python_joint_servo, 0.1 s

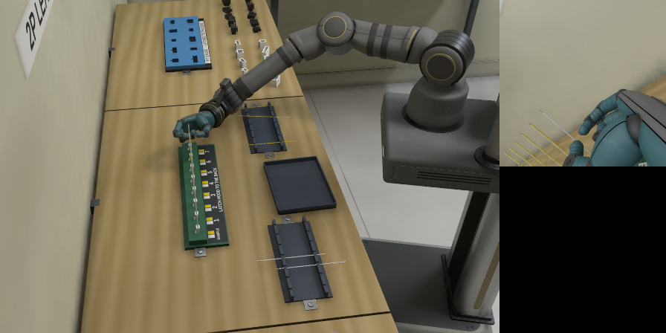R joints 21 84 46 60 62 56 -39, 608 232 900, -32 94 8, 94 33 -4, 4, tips 15 27 91, 15 50 92, 5 37 59. Torso joints 502. Base. Camera 323 1222 1647, 12 -77 -63, -99 -16 0
arm.servo_j([0.373, 1.460, 0.799, 1.044, 1.083, 0.977, -0.674])
arm.gripper.move(0.004)
arm.move_thumb(0.015, 0.027, 0.091)
arm.move_index(0.015, 0.050, 0.092)
arm.move_middle(0.005, 0.037, 0.059)
torso.move(0.502)
base.move(0.000, 0.000, 0.000)

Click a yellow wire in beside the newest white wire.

arm.servo_j([0.309, 1.399, 0.664, 0.887, 0.869, 1.197, -0.569])
arm.gripper.move(0.006)
arm.move_thumb(0.015, 0.026, 0.091)
arm.move_index(0.015, 0.053, 0.092)
arm.move_middle(0.005, 0.037, 0.061)
